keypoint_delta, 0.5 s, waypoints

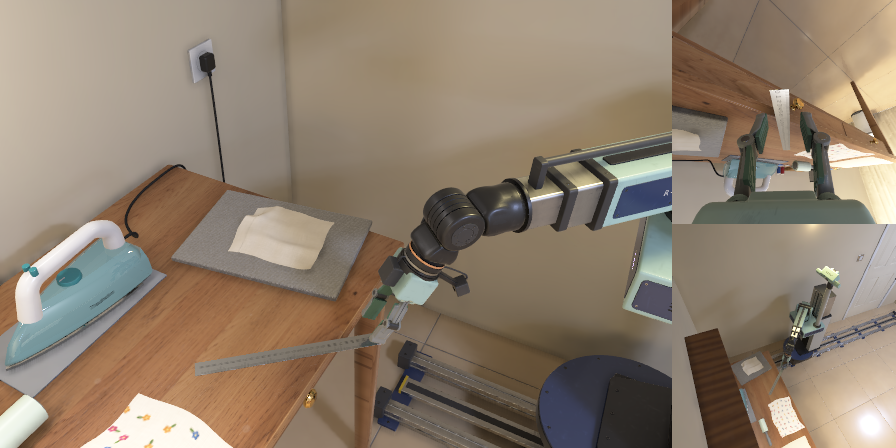R 66 732 649, -46 88 -9, 20 0 -98, 42. Base. Camera 778, 0 63 78, 100 0 0

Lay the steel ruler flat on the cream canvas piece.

R496536507499499493504499494
